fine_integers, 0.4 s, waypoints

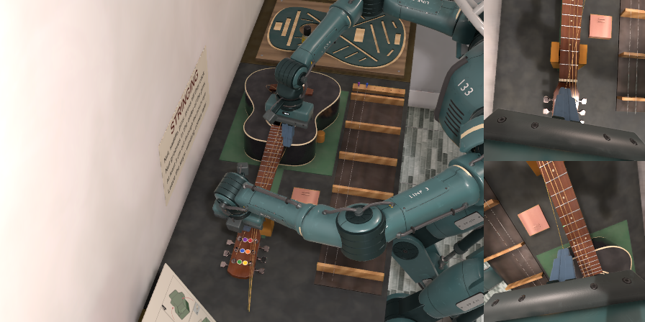R 506 -53 831, 1 2 -100, 98 -18 1, 0. L 551 229 808, -4 -38 -92, -99 16 -3, 0. Base. Camera 284 1338 2086, 17 -71 -69, -98 -22 -2
50551,-5254,83109,-24025,-20061,-384,0,55114,22920,80790,18323,-21599,3939,0,0,0,0

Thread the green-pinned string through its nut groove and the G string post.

50519,-5111,83111,-24027,-20050,-381,31,55150,23063,80749,18320,-21603,3942,0,-4,-3,-3
